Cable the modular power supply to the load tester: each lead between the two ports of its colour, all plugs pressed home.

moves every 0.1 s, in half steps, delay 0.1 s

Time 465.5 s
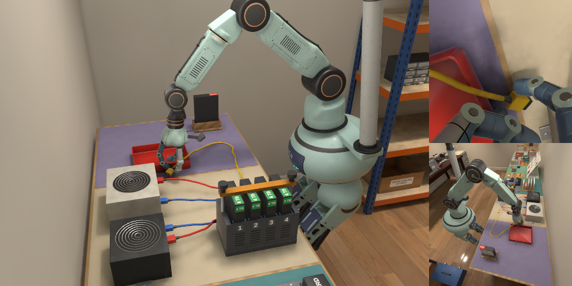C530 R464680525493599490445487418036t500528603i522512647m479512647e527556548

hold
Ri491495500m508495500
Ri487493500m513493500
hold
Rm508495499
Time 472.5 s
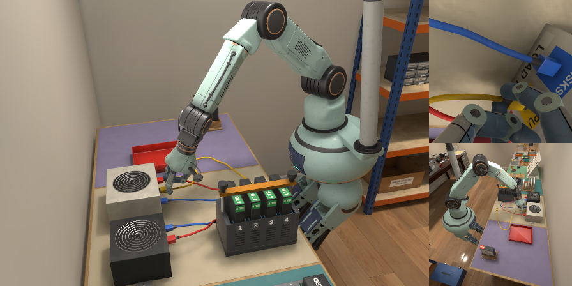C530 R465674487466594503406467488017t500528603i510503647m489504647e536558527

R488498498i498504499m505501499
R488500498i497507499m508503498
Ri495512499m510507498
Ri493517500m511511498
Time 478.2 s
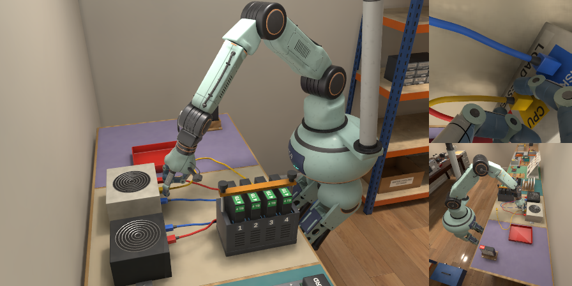C530 R465675487466594503406467488036t500529602i522512646m479512647e535558527

hold
hold
R510478503494494492500
R521452507490486484500
R542436514496474480500
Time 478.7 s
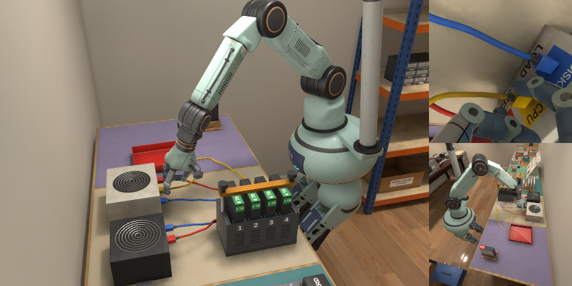C530 R467670487471596498405471485036t500529602i521512646m479512647e537554530

R563438519501462477500
R578452519504452480500
R582472520504442487500
R582490520502436492500
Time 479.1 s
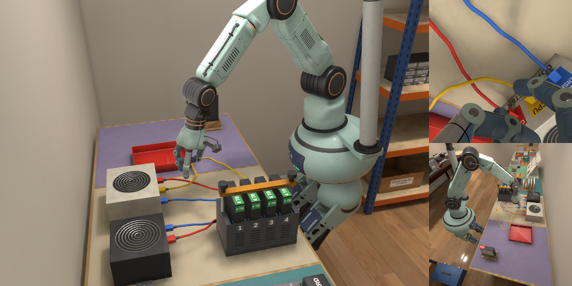C530 R483660491486599493414484452036t500529603i521512646m479512647e546544537

R578502519501436496500
R573506520501434498500
R572508519500434500500
R572510517500434500500
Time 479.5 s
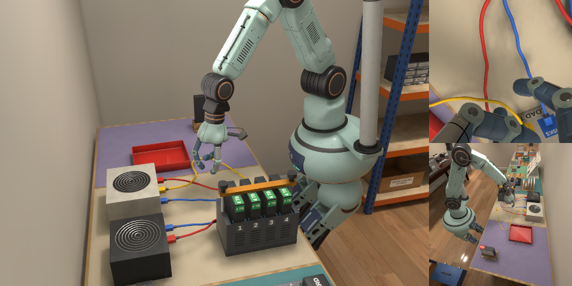C530 R500660495492599487447485417036t500529603i521512646m479512647e553538542

R570512517500434500500
R568516516500436500500
R566522515498436499500
R563526514494436498500
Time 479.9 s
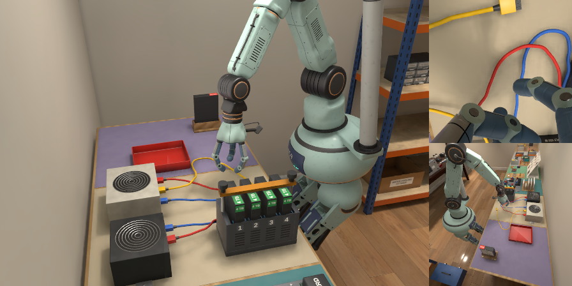C530 R516664499499599484492484402036t500529602i521512646m479512647e558535545

R561530514490436497500
R555534512490438497500
R547534509490444497500
R540530507490454497500
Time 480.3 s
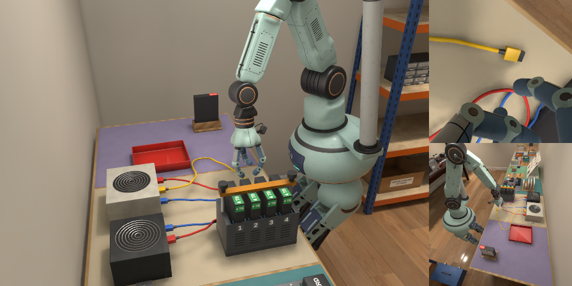C530 R528671501510597478536476410035t500528603i521512646m479512647e556536544

R530522506492466498500
R518512504496480499500
hold
hold
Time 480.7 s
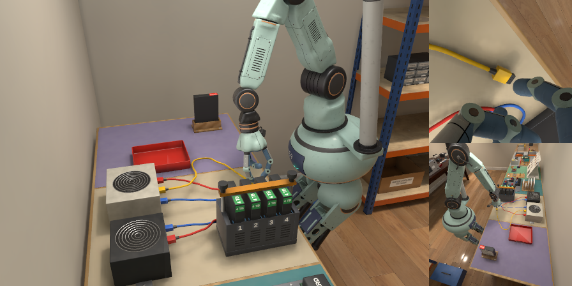C530 R533674502514596476549473418036t500529602i521512646m479512647e554537543

hold
R501520503
R504538506500502500500
R504544508
R503540505
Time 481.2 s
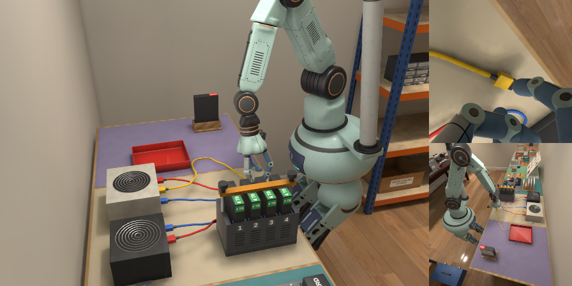C530 R533679502514596476549472417036t500528603i521512646m479512647e550541541

R501530503
R500520500
R500510500
hold
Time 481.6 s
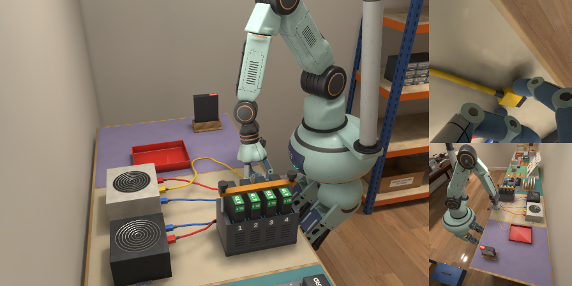C530 R533685503514596476549472417036t500529602i521512646m479512647e546544538

hold
hold
Ri495497501m505498501
Ri489494495m511494495
Ri489494495m511494495
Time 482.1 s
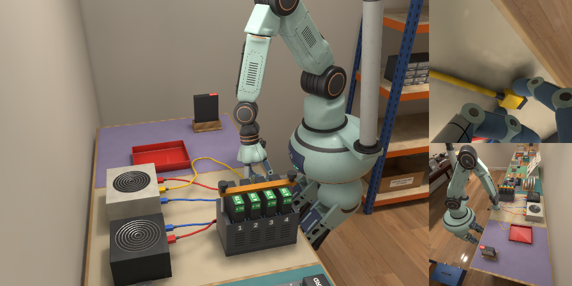C530 R533685503514596476549472417034t500529602i519511647m480512648e546544538

R502502501i489494495m511494495
Ri489495494m511495494
Ri488497494m512497494
hold
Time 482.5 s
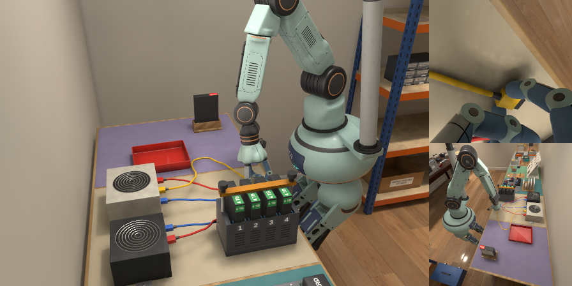C530 R533685503514596476549472417025t500528603i515505644m484506645e546544538

Ri489500495m511499495
hold
hold
R509488484502492501500
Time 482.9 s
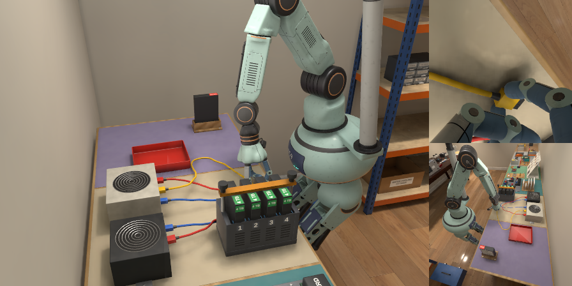C530 R533685503514596476549472417025t500528603i515505643m484506644e546544538

R521476469502482501500
R533480458501468503500
R540490454503458503500
R548498461505456504500
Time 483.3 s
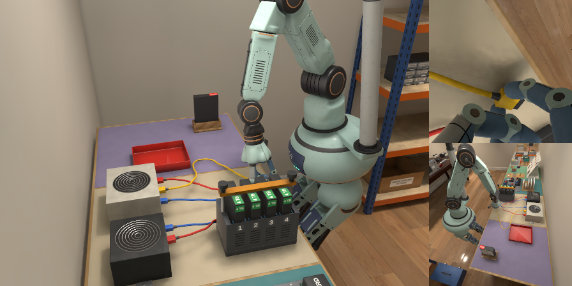C530 R539682496516597481563475427025t500529602i515505643m484506644e551542534

R556502476504460506500
R560504490504462508500
R562508503504464508500
R556518510504470508500
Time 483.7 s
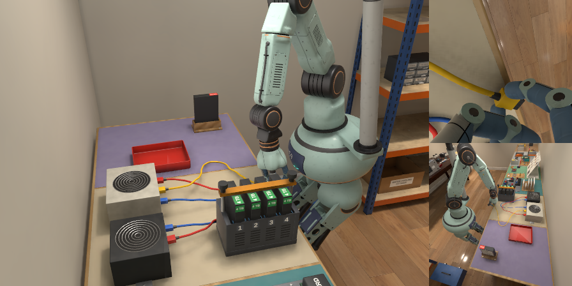C530 R551683492516598490584481449025t500529602i515505643m484506644e556541529

R550524514501478509500
R535526514499486508500
R524522510500494506500
R511514506
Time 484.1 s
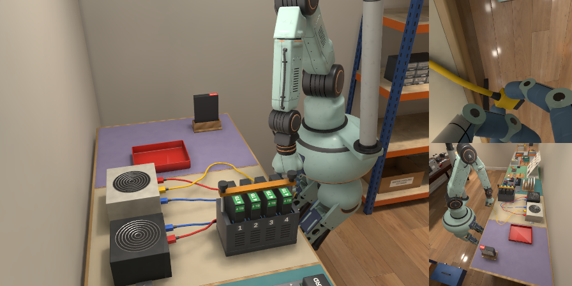C530 R560688495511599493591487461025t500529603i515506643m484506644e558543524

hold
R500500500
hold
Ri505503499m495503499
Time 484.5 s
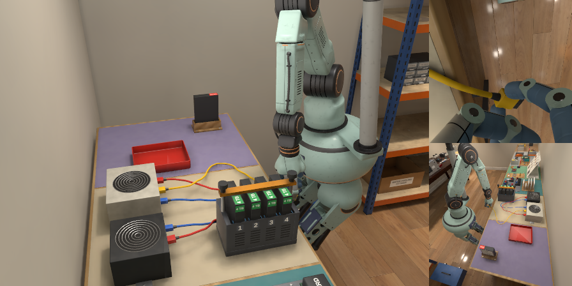C530 R561689496510599493591488461025t500529603i515505643m484506644e558543524

hold
Rt500500499
Rt500500498i505503499m495503499
Rt500500499i506504501m496503501
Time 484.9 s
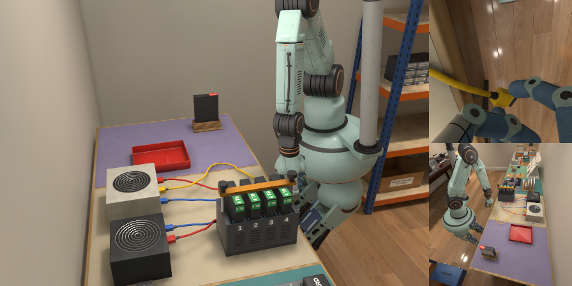C530 R561689496510599493591488461032t500529602i520508642m479509643e558543524

Ri503504503m498503502
Rt500500501i499502502m501502502
Rt500500501i497500502m502501502
Ri498500502m501501502
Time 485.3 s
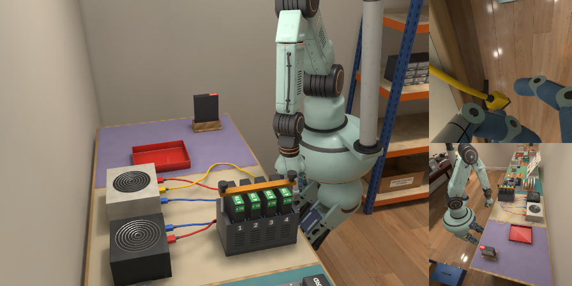C530 R561689496510599493591488461036t500529602i522512644m478512645e558543524

hold
hold
Rm501500500
hold
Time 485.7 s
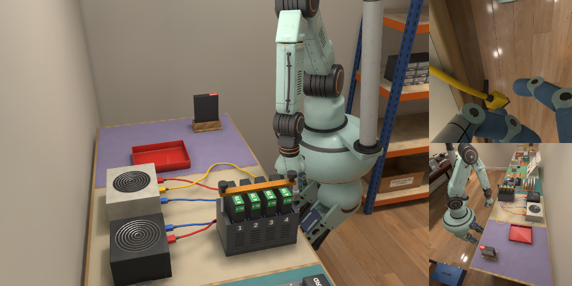C530 R561689496510599493591488461036t500529602i521512646m478512647e558543524

R500498500
R498490499501504503500
R494482500503510505500
R490484499504518506500
R490490499508524507500
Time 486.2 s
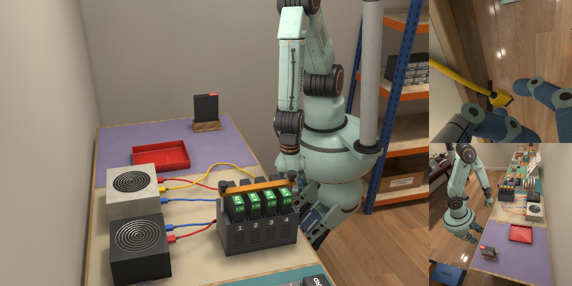C530 R560686496507600494588492454036t500529602i521512646m479512646e560541526

R488492498510528509500
R488494498508526509500
R494496498504516506500
R498498499
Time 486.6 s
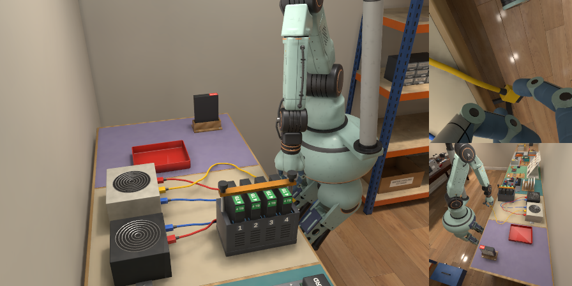C530 R557685496500600499580500440036t500529602i521512646m479512646e562541525

hold
hold
R497508501497500501500
R497514503493498502500
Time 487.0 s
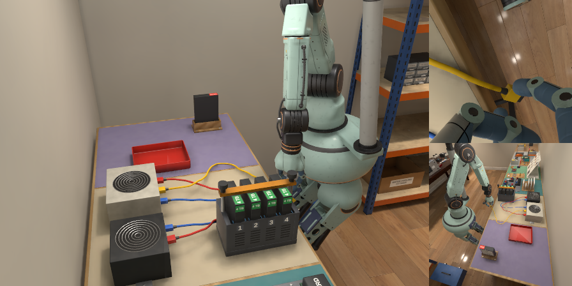C530 R557685496499600499580500439036t500529602i521512646m479512646e562541525

R497518503492496504500
R501516503492496504500
R501514503493498502500
R501512503494498500500
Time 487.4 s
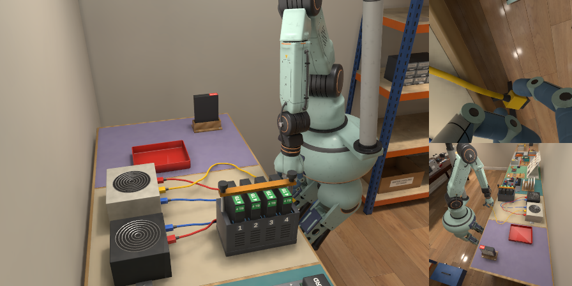C530 R556689496497600493581498441036t500529602i521512646m479512646e560543523

R502508501
hold
R500500500
hold
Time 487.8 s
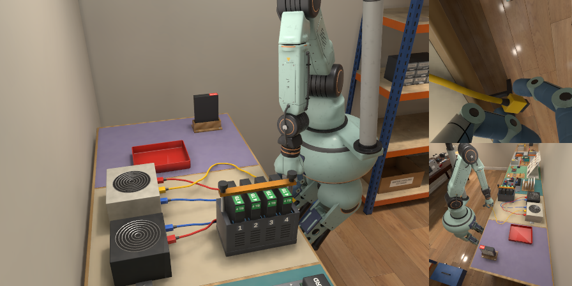C530 R557690496497600491581497442035t500529602i521512646m479512646e559543522

hold
R497500501
hold
R497500501
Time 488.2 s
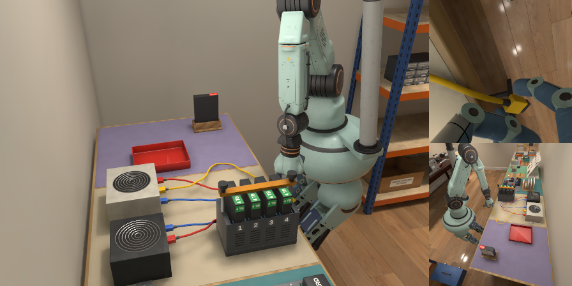C530 R556690496497600491581497442036t500529602i521512646m479512646e559543523

hold
hold
hold
Ri487493500m513493500
hold
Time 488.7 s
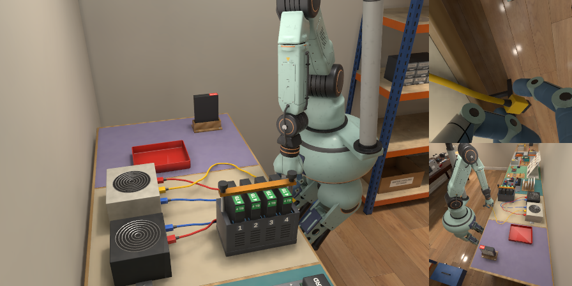C530 R556690496497600491581498442035t500529602i521512646m479512646e559543523

Ri489494500
Rm506496499
Ri495497499m506497499
Ri493497498m508496498
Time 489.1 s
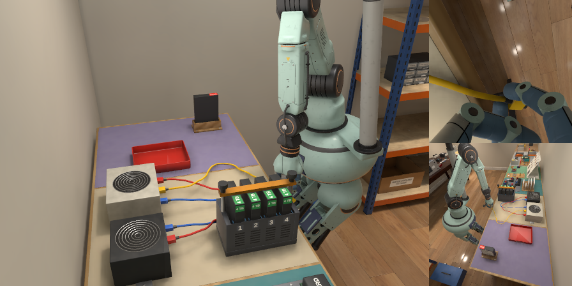C530 R556690496497600491581498442020t500529602i511506648m489506647e559543523

Ri491496496m510496496
Ri489497495m512496495
Ri487498493m513497493
Ri485500492m513498492
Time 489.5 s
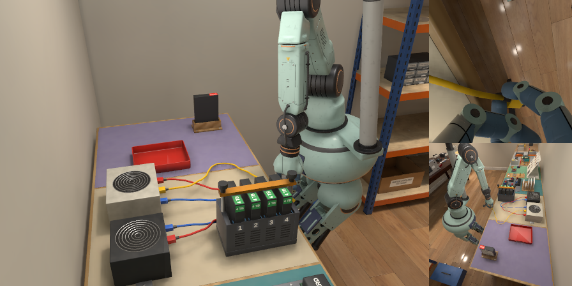C530 R556690496497600491581498442017t500528602i511504648m490504648e559543523

hold
hold
hold
R500482500499500502500
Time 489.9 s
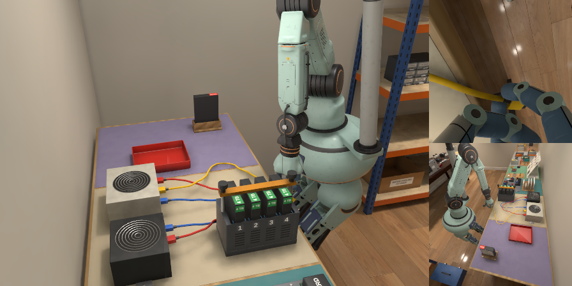C530 R556690496497600491581498442017t500529602i510504646m490504646e559543523

R498464499
R494452500500504500500
R489444501500506500500
R485442501501514498500
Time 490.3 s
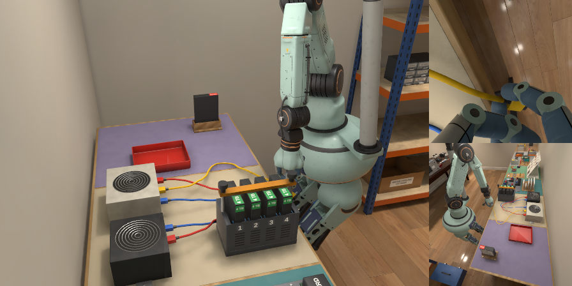C530 R555682496496600491580498440017t500529602i510504646m490504646e564536532

R477452505501532496500
R471462505502544494500
R467470504502548494500
R467474504502550494500
